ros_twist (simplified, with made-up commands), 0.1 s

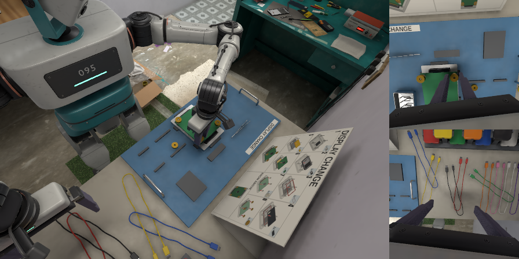R 460 -241 1059, 0 0 -100, 0 -100 0, 128. L 431 219 926, 0 0 -100, 21 -98 0, 31. Base. Camera 661 -81 1598, -35 39 -85, 65 76 8

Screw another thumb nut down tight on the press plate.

right_twist: {linear: {x: 0.000, y: 0.000, z: 0.000}, angular: {x: 0.00, y: 0.00, z: 0.00}}
right_gripper: {position: 0.128}
left_twist: {linear: {x: 0.005, y: -0.001, z: -0.002}, angular: {x: -0.01, y: 0.04, z: 2.25}}
left_gripper: {position: 0.031}
cmd_vel: {linear: {x: 0.000, y: 0.000}, angular: {z: 0.00}}
